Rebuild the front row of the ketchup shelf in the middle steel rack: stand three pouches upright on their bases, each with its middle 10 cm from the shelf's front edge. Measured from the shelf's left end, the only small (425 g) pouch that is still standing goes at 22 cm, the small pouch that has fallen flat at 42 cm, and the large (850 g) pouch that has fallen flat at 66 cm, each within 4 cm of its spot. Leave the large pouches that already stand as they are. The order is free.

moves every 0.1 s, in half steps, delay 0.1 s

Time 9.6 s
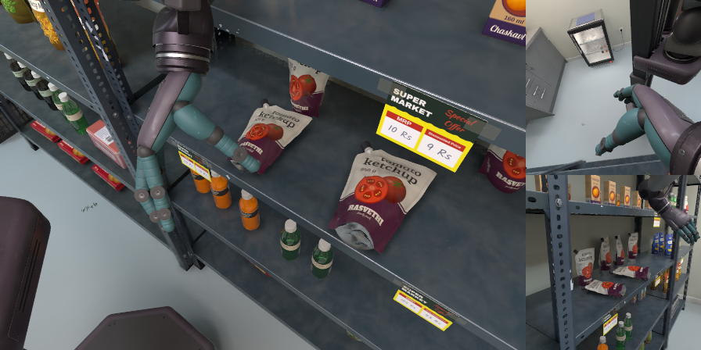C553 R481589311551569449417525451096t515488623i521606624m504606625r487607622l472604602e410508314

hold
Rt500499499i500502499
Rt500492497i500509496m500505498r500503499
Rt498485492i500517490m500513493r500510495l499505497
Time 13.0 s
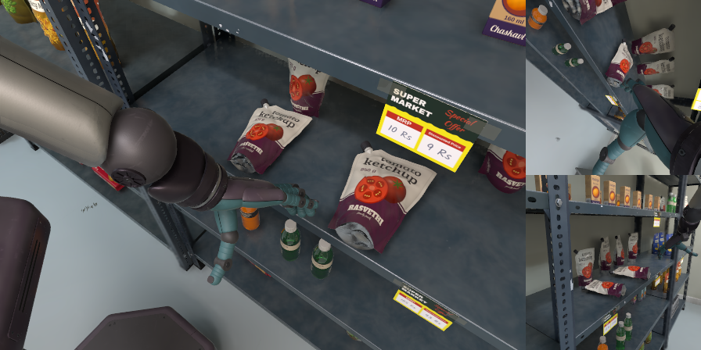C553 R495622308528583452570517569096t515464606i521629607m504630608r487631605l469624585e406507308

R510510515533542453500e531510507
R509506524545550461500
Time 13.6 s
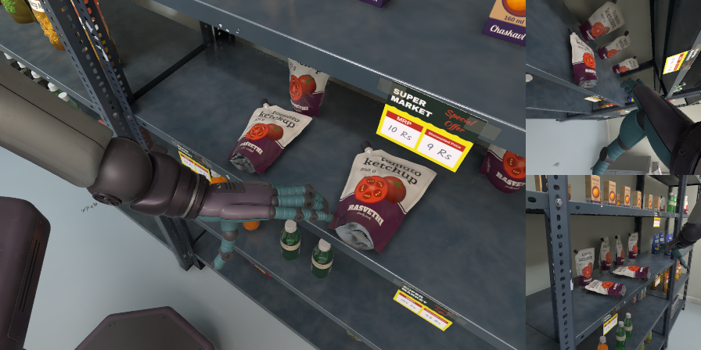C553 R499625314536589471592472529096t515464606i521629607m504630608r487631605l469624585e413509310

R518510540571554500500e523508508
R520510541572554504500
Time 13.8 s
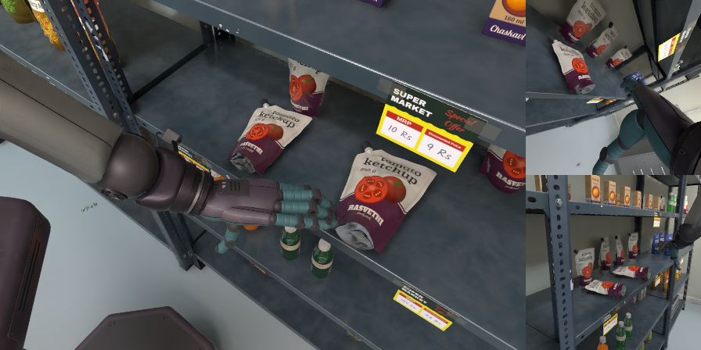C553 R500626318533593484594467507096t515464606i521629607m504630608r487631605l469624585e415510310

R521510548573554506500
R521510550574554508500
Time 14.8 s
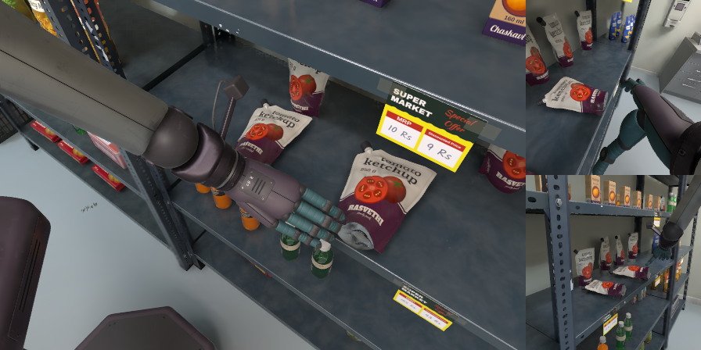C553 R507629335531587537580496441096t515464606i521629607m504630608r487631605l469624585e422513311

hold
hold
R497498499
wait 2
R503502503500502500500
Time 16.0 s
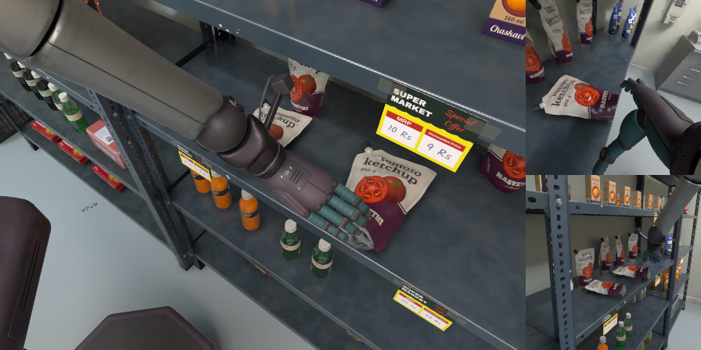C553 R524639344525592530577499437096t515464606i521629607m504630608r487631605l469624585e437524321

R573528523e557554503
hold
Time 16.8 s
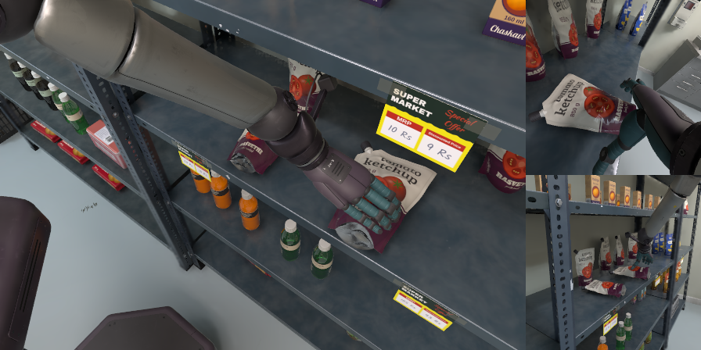C553 R533643346520595525579500439096t515464606i521629607m504630608r487631605l469624585e444531321

hold
R535514501494496502500
R564534505490494506500
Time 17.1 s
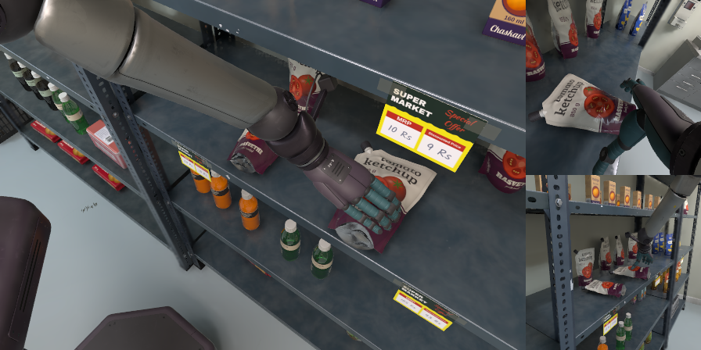C553 R534643347519595525579500439096t515464606i521629607m504630608r487631605l469624585e445532321

R574556518488496509500
R555568532490500508500
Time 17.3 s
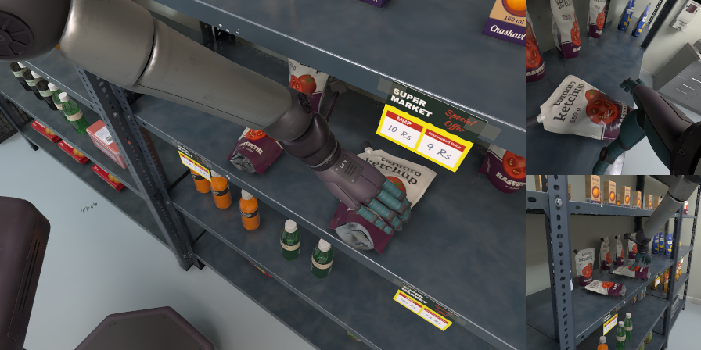C553 R541647347516596521580500441096t515464606i521629607m504630608r487631605l469624585e451538321

R531564531
R515556522
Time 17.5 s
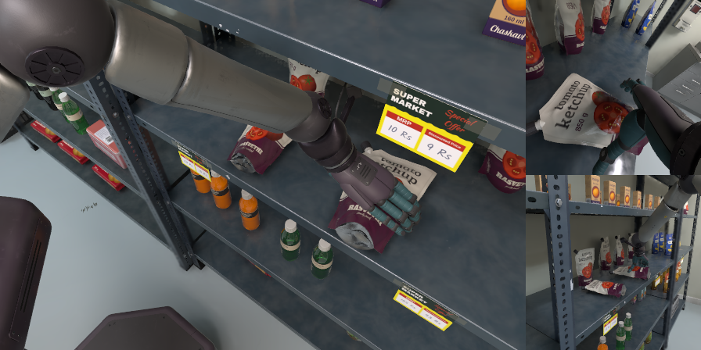C553 R545653350514597519580500440096t515464606i521629607m504630608r487631605l469624585e455545323

R505536509
hold
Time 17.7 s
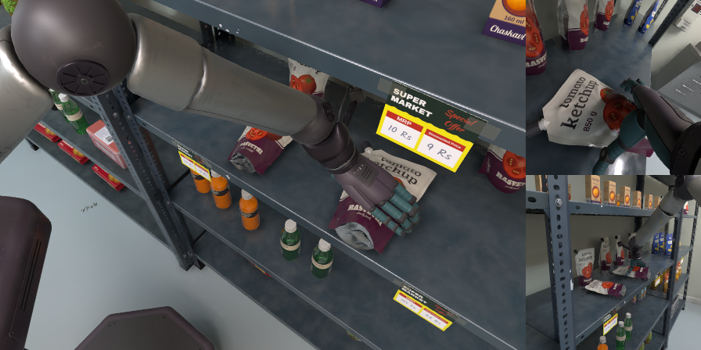C553 R546657352514597519580500440096t515464606i521629607m504630608r487631605l469624585e457548325

R498504501
hold
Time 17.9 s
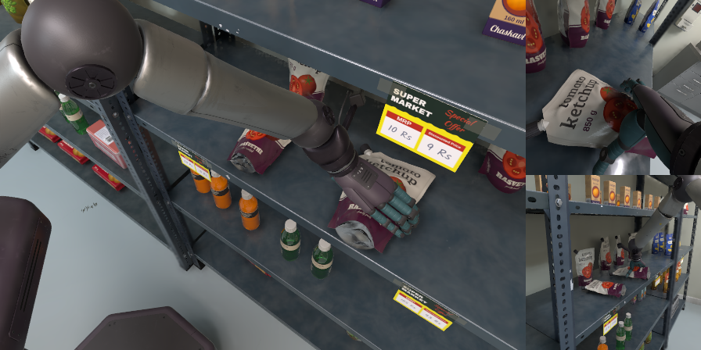C553 R546658352515597519580500440096t515464606i521629607m504630608r487631605l469624585e457549325

hold
hold
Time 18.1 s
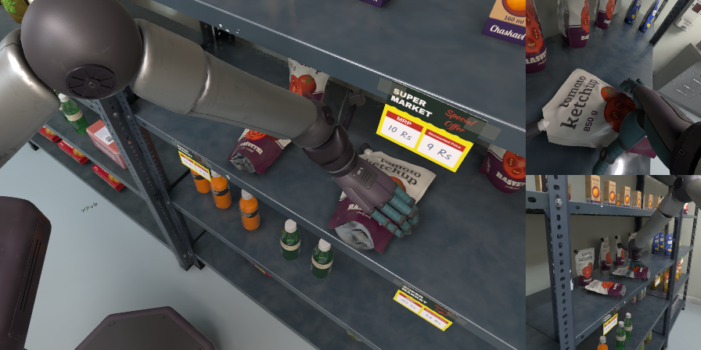C553 R546658352515597519580500440096t515464606i521629607m504630608r487631605l469624585e457549325

Rt500504504i500494505m500494505r500494505l502494506
Rt500512510i500488510m500488510r500488510l502489511
Rm500488509r500488510l502488511
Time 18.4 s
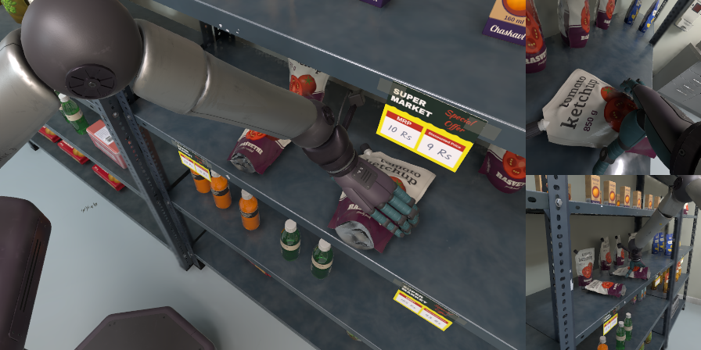C553 R546658352515597519580500440096t515466608i521626610m504627611r487628607l471620590e457549325

Rt500509507i500489509m500488509r500488509l501488509
Rt500506504i500488508m500488508r500487508l500491507
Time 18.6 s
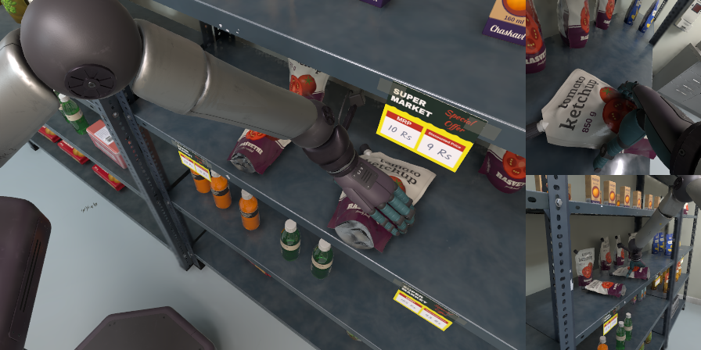C553 R546658351515597519580500440096t515474615i521619616m504618618r487619614l472611598e457549325

Rt500505503i500486508m500488507r500486506l500496503
Rt500505502i500482506m500487503r500486504
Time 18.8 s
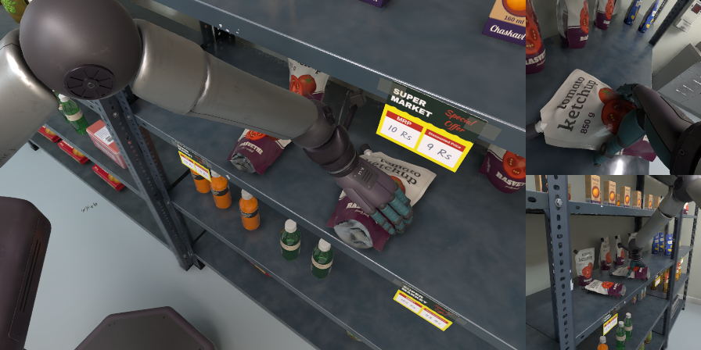C553 R546658351515597519580499440096t516477617i521615620m504611623r487613619l472606601e457549325

Rt499506503i500483504m500487501r500487502
Rt499511505i500498501m500489500r500488501
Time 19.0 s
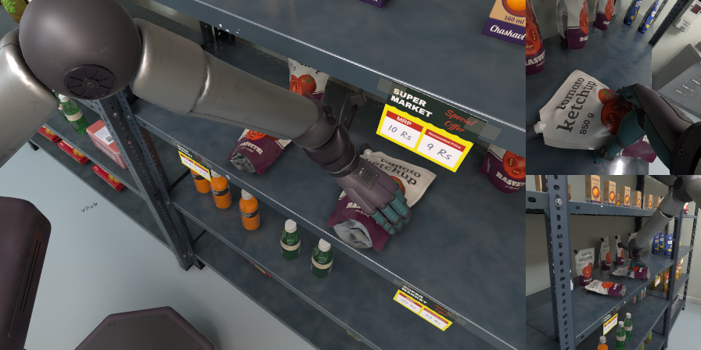C553 R546657351515597519580499440096t516478618i520606624m504604625r487605621l472606601e457549325

R493504505t499512506i501505499m500487501r500487500
Rt500502500m500492501r500492501
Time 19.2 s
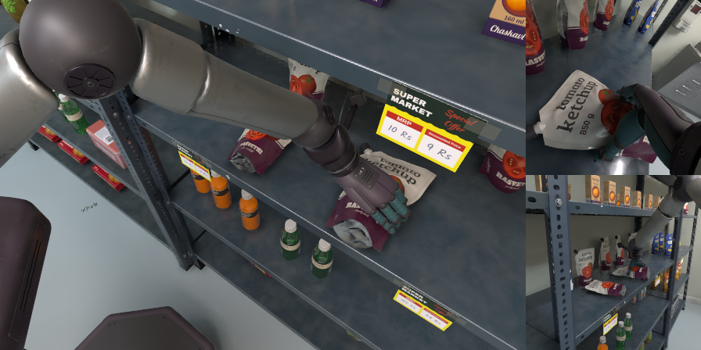C553 R546657351515597518580499440096t515481620i520607624m504601625r487600621l472606601e457549325

Rt500511503i500486504m500497501r500497501l500498501
R495504504t500523506i500479504m500494501r500496501
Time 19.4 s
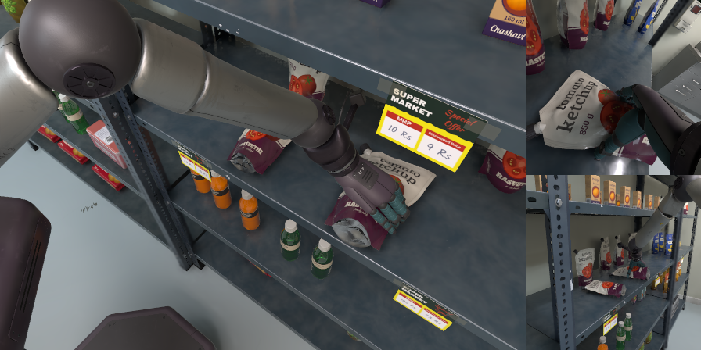C553 R546657351515597519580499440096t516479619i521608623m504599625r487598621l472606601e457548325

Rt500535508i500476503m500490500r500496501
R495504504i500481501m500490500l500501499
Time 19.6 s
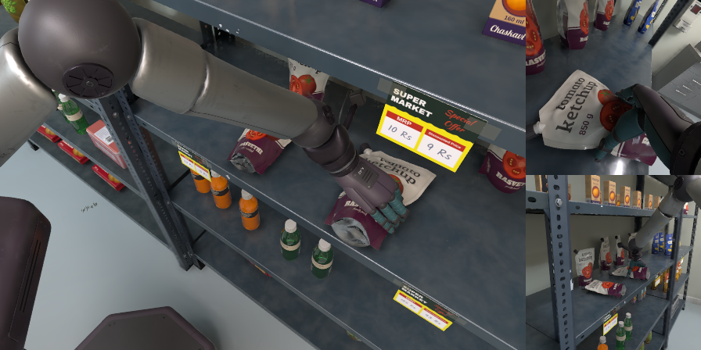C553 R546657351515597519580499440096t516483620i520600626m504598625r487599622l472604602e457548325

Rt500528505i500482500m500491500
Rt500526503i500482500m500490500l500501499
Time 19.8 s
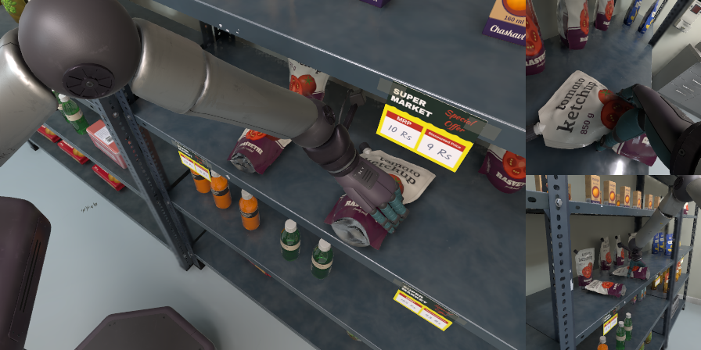C553 R546657351515597519580499440085t516494625i520595626m504595625r487598622l472605602e457548325

Rt500526503i500482500m500489500r500497500
hold
